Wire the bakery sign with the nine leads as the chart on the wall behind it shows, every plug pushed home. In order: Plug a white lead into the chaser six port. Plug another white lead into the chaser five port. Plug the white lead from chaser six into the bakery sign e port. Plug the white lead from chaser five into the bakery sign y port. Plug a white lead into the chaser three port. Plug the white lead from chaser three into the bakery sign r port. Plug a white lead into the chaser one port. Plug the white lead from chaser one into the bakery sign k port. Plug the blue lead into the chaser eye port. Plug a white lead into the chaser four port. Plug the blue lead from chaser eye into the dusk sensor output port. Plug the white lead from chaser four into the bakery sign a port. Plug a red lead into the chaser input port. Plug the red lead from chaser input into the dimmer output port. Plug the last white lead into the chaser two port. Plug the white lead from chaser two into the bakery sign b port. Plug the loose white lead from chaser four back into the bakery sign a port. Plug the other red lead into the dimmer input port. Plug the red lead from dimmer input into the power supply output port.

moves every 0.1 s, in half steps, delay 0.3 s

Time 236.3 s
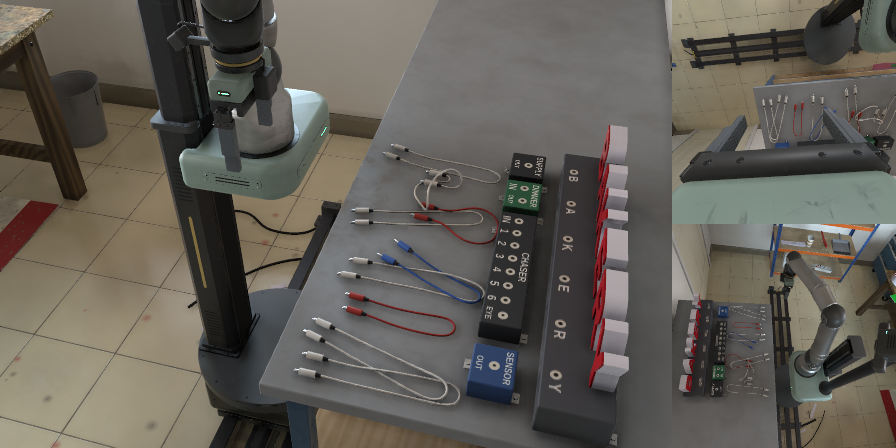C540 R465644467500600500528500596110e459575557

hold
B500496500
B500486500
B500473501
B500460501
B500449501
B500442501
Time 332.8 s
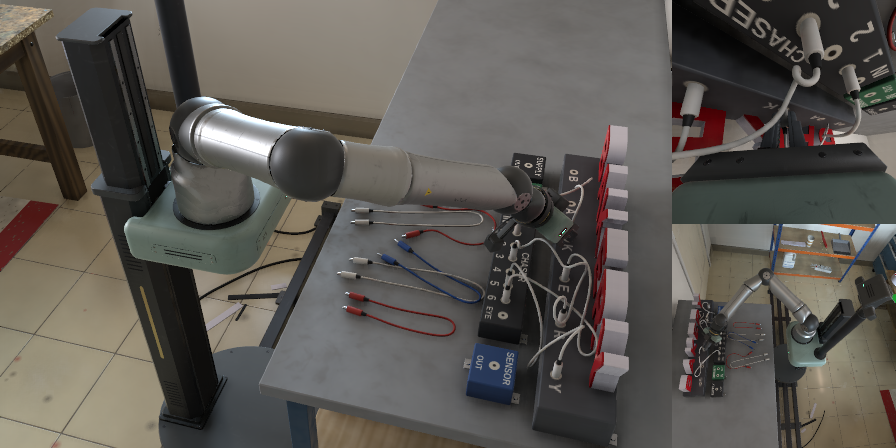C540 R599716497561571534452499588011e487636444

hold
hold
R497492497
R488474493
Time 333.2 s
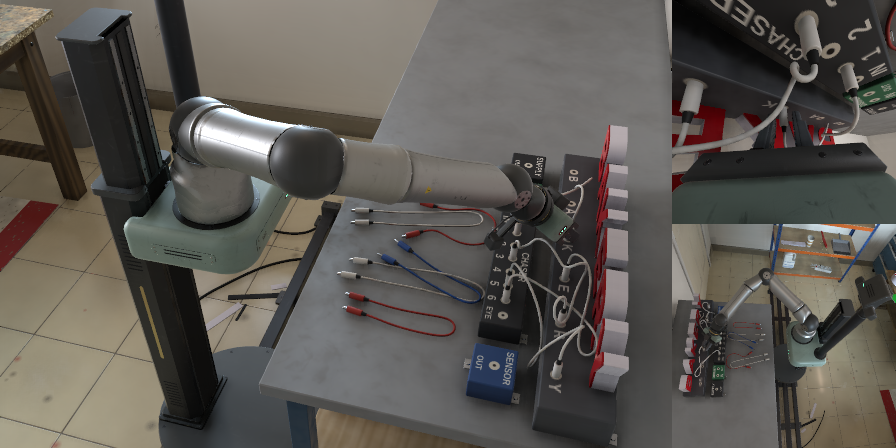C540 R598715497561571534452499588023e487635444

R475452486499504502500
R462434478495510510500
R453432474492514517500
R447442476490518524500e461428524
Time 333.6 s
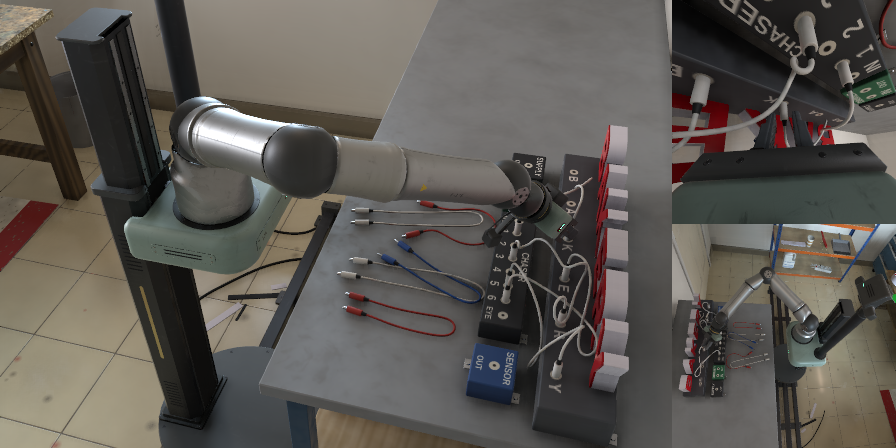C540 R597711496561572534452499588023e485634443

R449462481489520526507
R455486490489522528500
R458502498492522529500
R458506500494522529500
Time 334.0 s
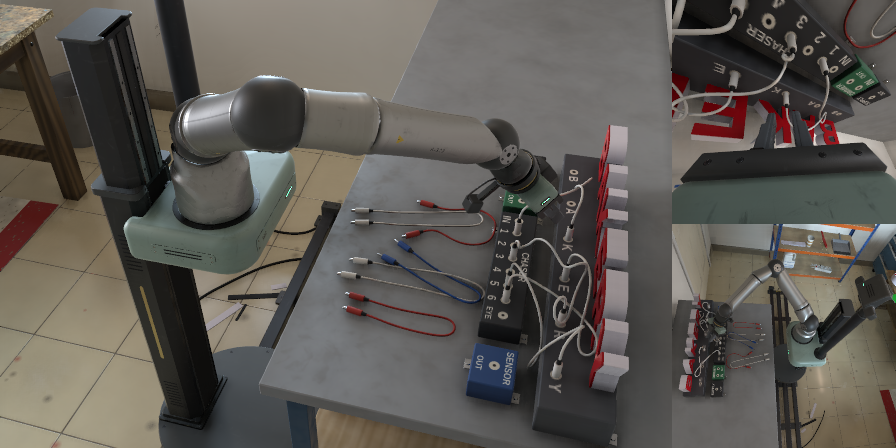C540 R586698490554581522463499593023e476618447

R458506498494522529500
R460506499494522529500
R460506499496522530500
R458504500496522530500
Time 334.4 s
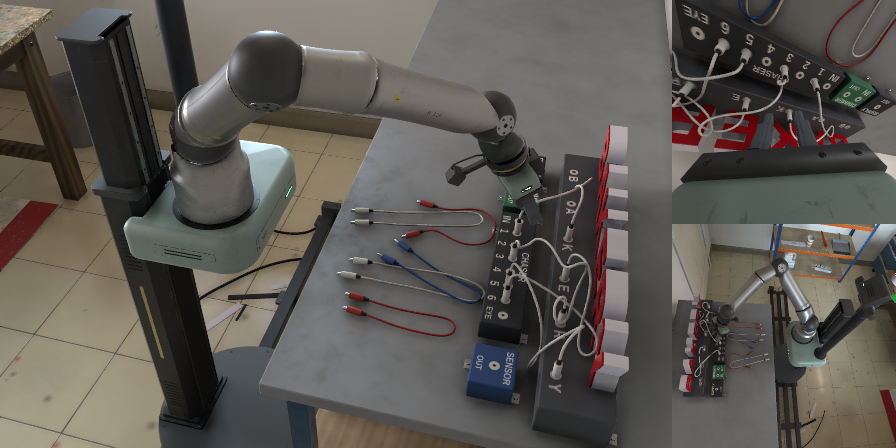C540 R577698489538592509480499598030e476608456

R457504502498522530500e514498513
R457504502500522529500
R459504501502520529500
R457502504503520530500
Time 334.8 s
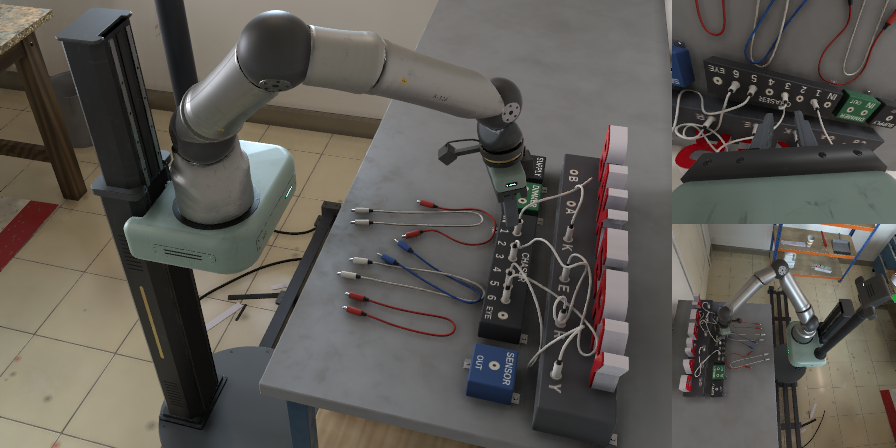C540 R567699489518598501497499600030e479604462

R457502504503522530500
R457504504504522530500
R457502504506522529500
R459500503506522529500
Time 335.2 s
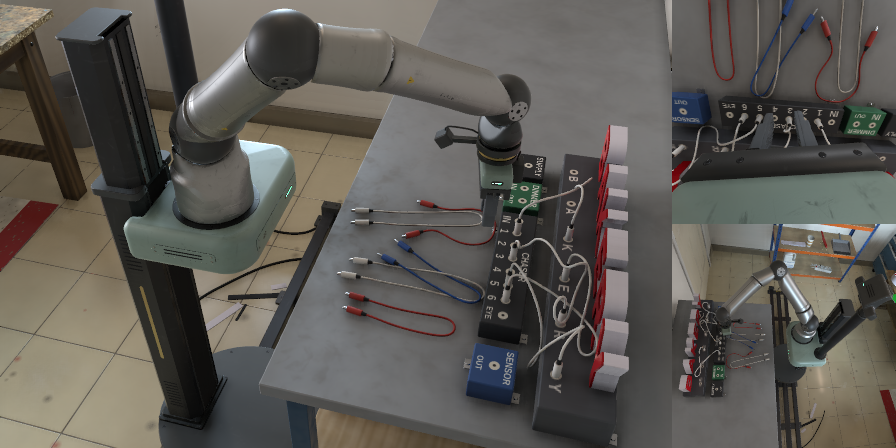C540 R558699490496600502513499599030e481604463

R458504506508522529500e509518487
R458512506510522526500e507524481
R456520504510522526500
R454530507512520528500
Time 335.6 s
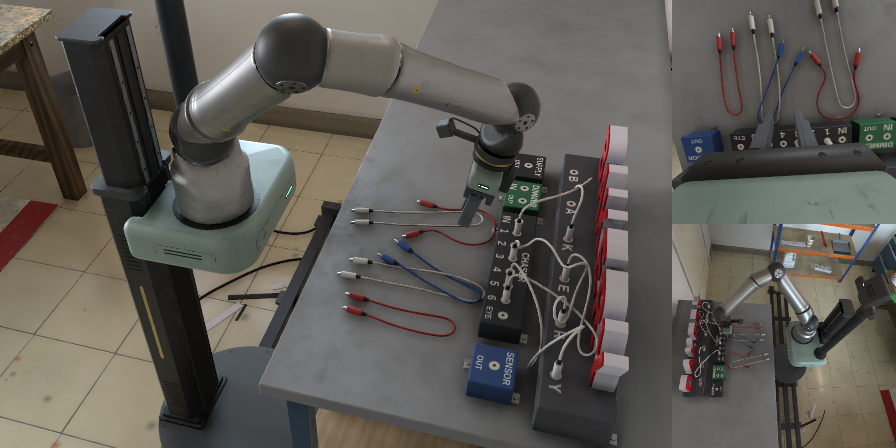C540 R549700491474596508530500595030e484606463

R452540508514520527500
R450550508514522525500
R451556510514522525500
R451560510515522525500e503554460
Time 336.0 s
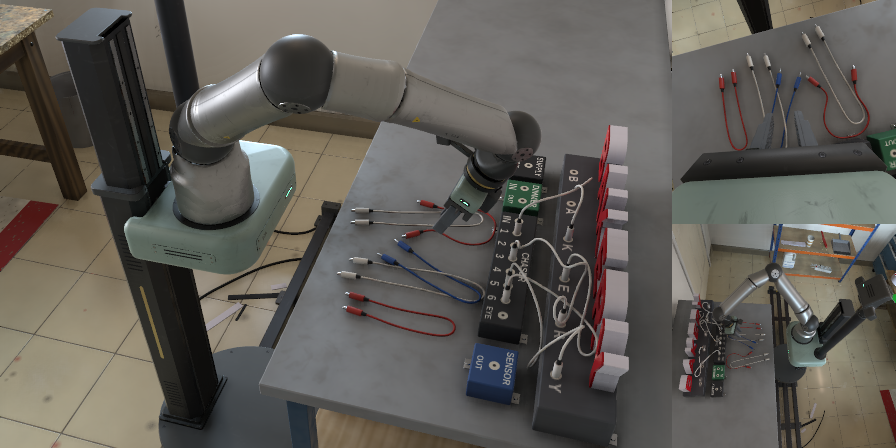C540 R539705492458588522546500589030e485611459

R459554508514518519500e499552461
R470540504510512514500
R482524503507508509500
R490512501504504505500
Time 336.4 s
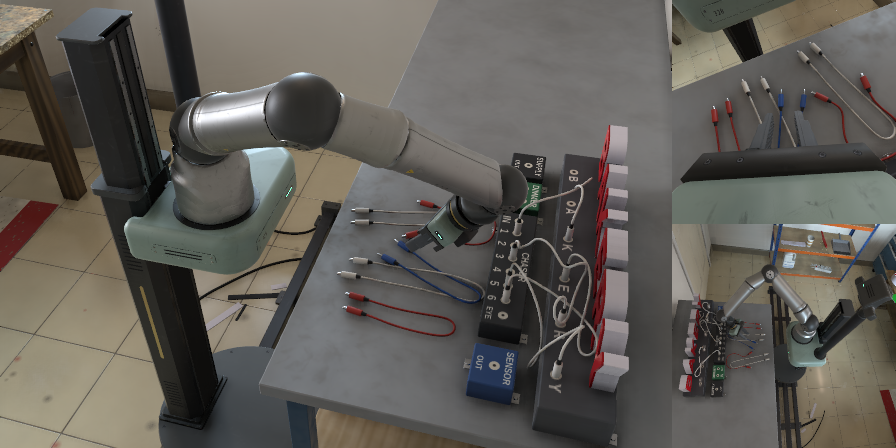C540 R528718494448576539560500580030e487621452

R494506500502502501500
hold
R500500500
hold
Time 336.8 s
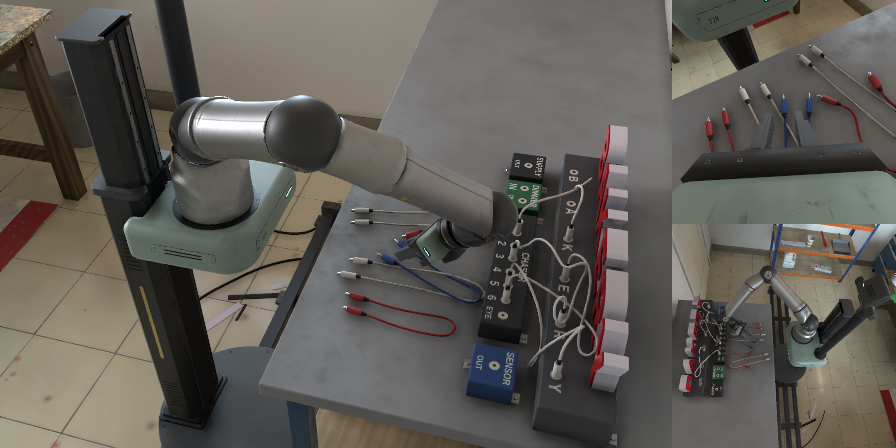C540 R524722495445571545564500577030e487627448

hold
R491508507500500500486
R482518516
R475524522
R473528522
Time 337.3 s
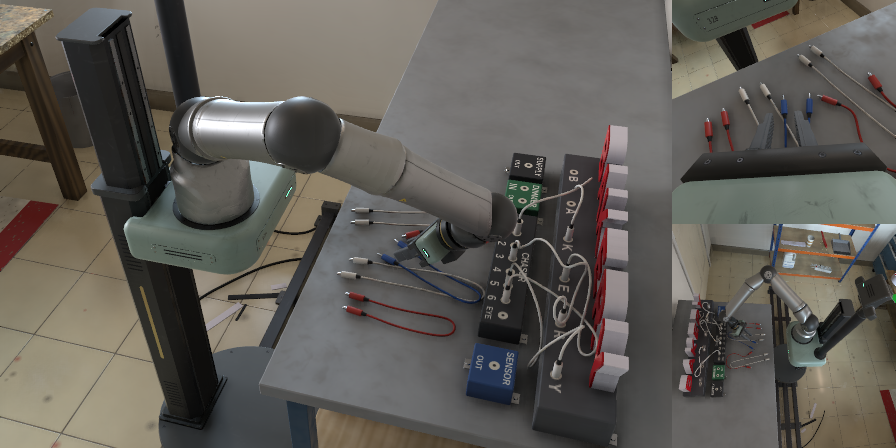C540 R524723495446571545564500577030e486627448

R480528518
R491526511
R501516510
R508506512
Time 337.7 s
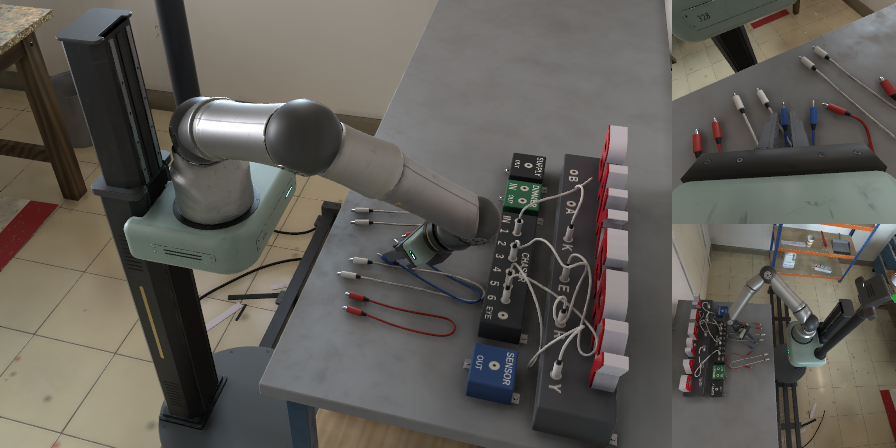C540 R518728500446571545564500577016e486628447

R507506510
R504508505
R501506502
R500502500
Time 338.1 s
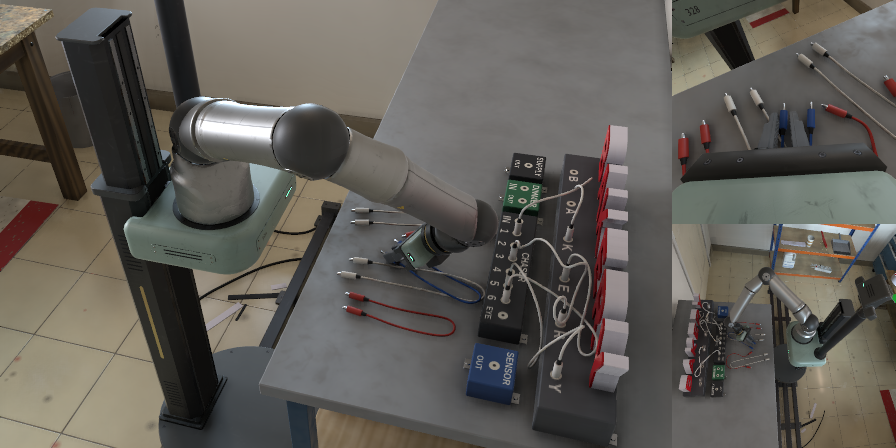C540 R519731502446571545564500577016e489630448

hold
R500500500500500500484
Re499504496
hold
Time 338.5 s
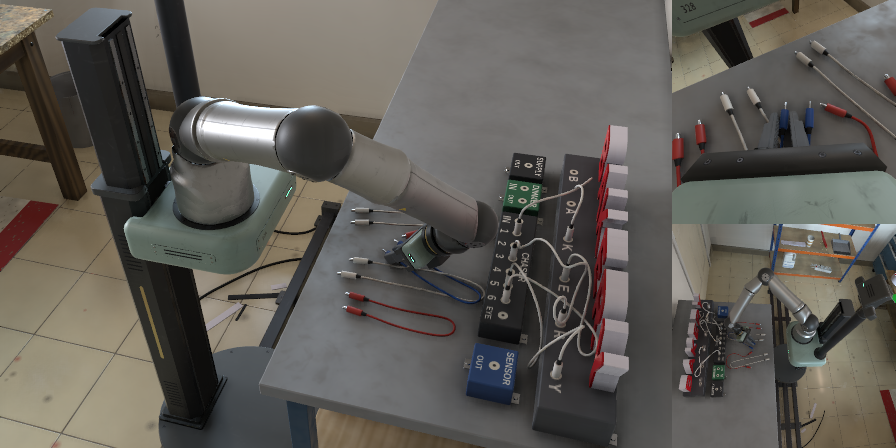C540 R519732502446571545564500577016e490631448

hold
hold
hold
R505482494496496495500
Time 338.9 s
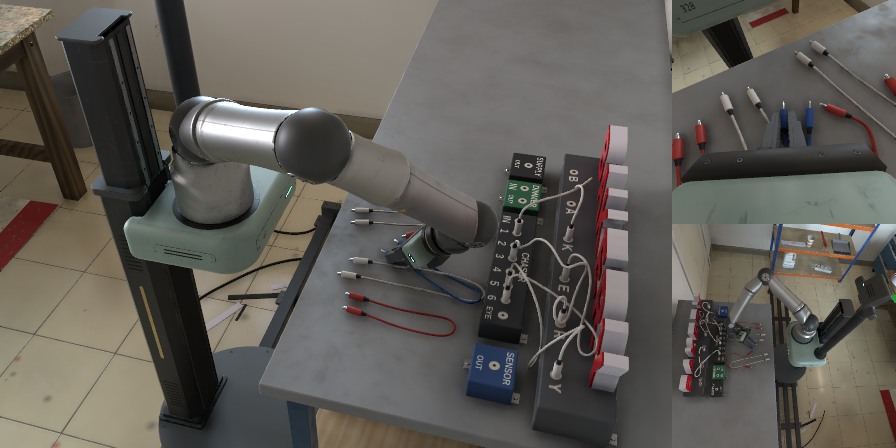C540 R519732502446571545564500577011e489631447

R509462489491492490500
R512454482487486483500
R516456477486482479500e478444523
R520468469485480477500e476452519
R521482465485480475500e478458519
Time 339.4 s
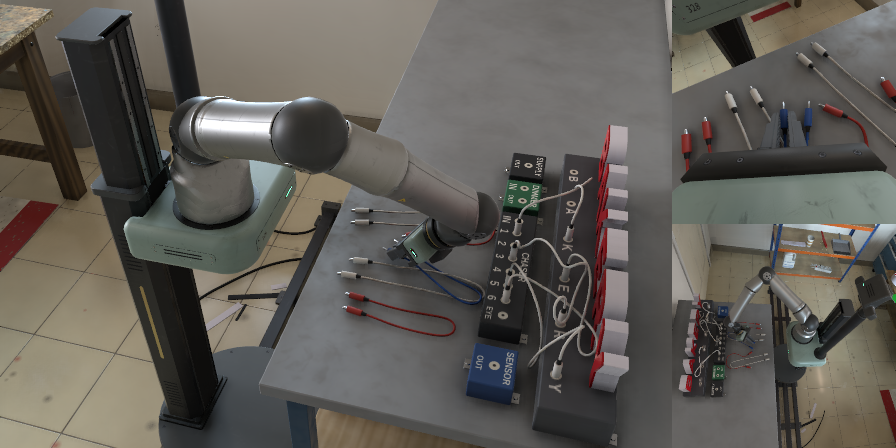C540 R520728501447574542562500579011e488626449

R521490465484480473500e478460517
R522490467483480471500e475462515
R524490468485480471500e473464514
R522490467488480472500e470466513
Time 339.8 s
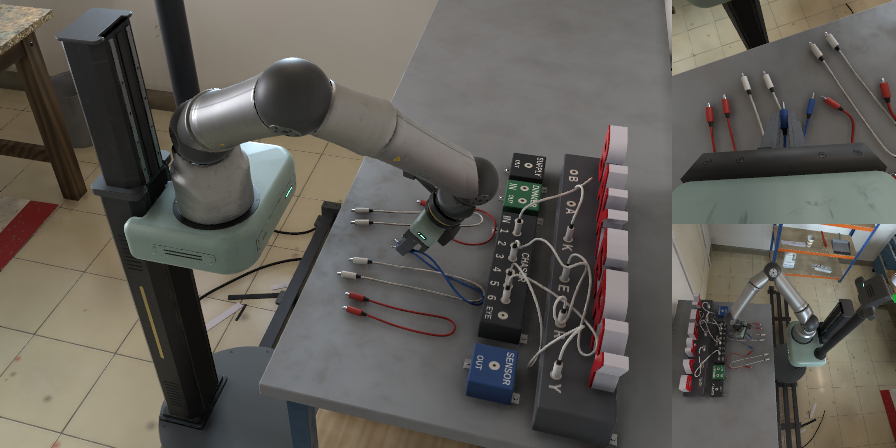C540 R524722496455585527551499586011e483615454

R524488466490480472500
R524486468492480471500
R524488468491480469500
R522488469493480469500
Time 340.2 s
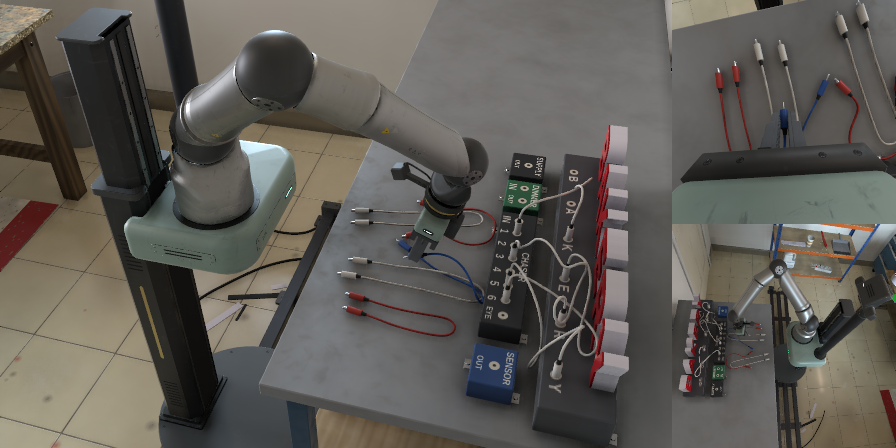C540 R529719487474596510536500593011e477607457

R523486471494480471500
R525486470496482470500
R525486470497482470500
R525484470497480468500e455492490
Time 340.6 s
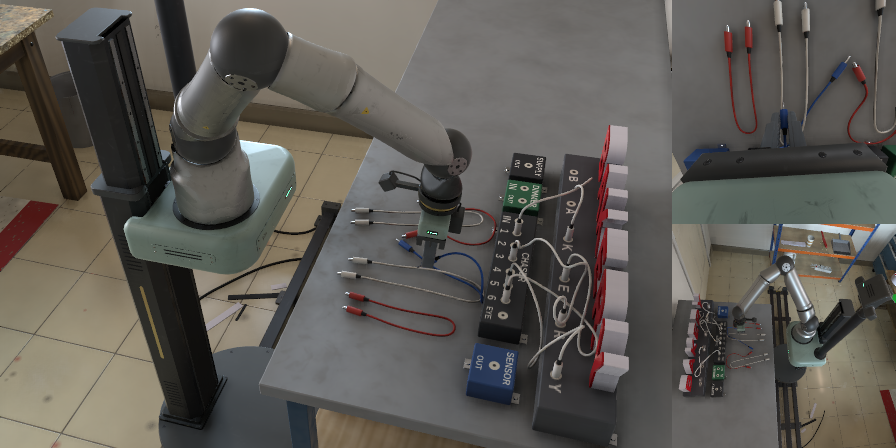C540 R534716480495600502520499598011e469601459

R525484472497480468500
R523484472499480469500
R523484472501480468500
R525486472502480470500
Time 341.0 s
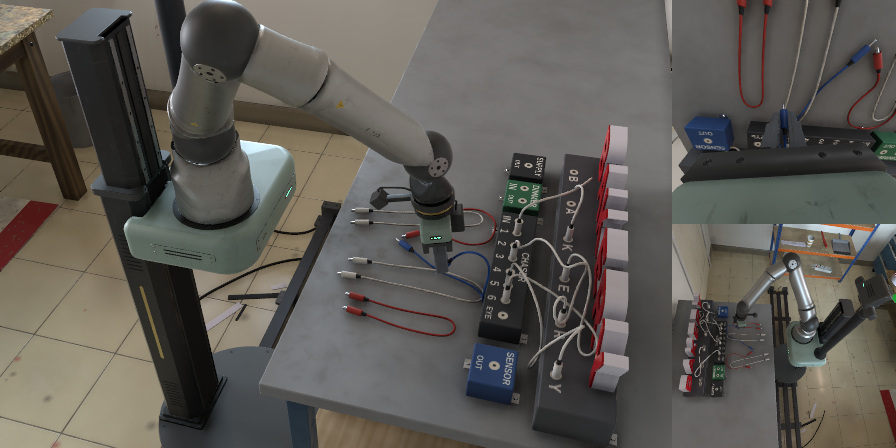C540 R540713474519598500506499600011e461598458

R532488472504480470500
R537492469506480469500
R542494465506480469500
R548500463506480469500
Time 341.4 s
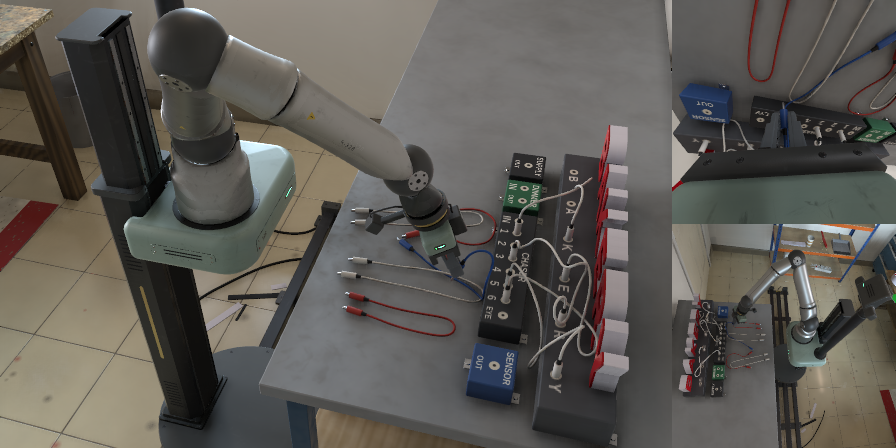C540 R545710468540591505490500599011e452600453

R552508464508482471500e469620420
R549516467507486475500e475628428
R533526478504490484500e494592456
R518532491502496493500
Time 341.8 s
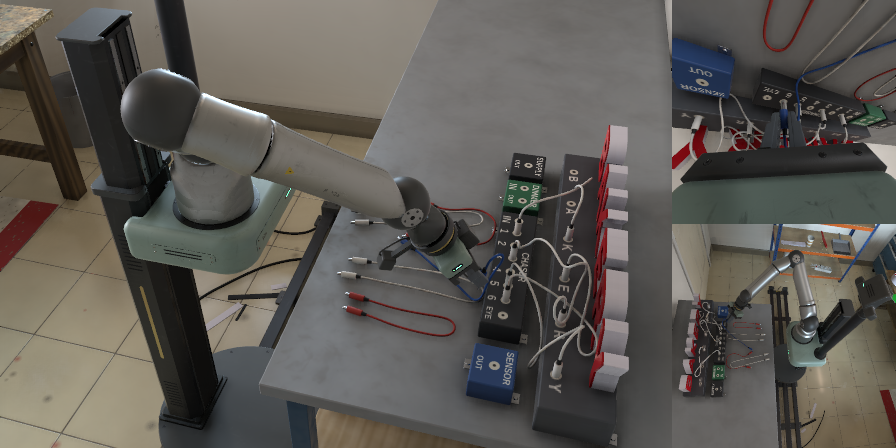C540 R553708462557581514476500597011e444615439

R510526497
R503514497
hold
R500502500
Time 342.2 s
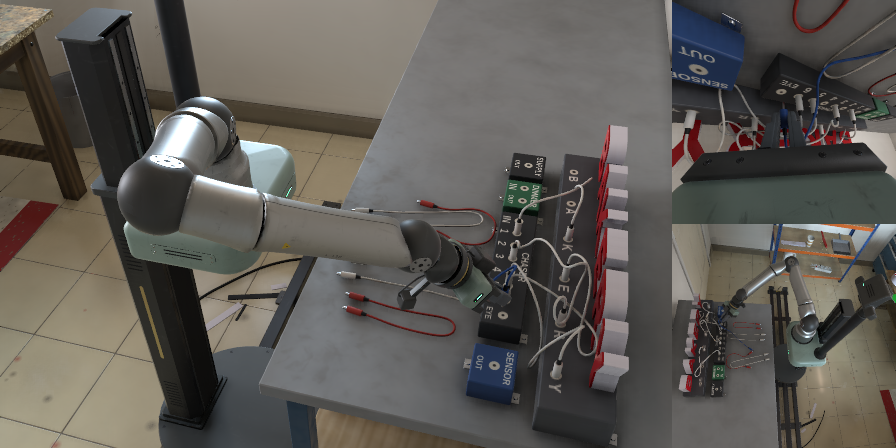C540 R562714456566571524466499594011e442636428

hold
hold
R500504500
R501510502498500501500
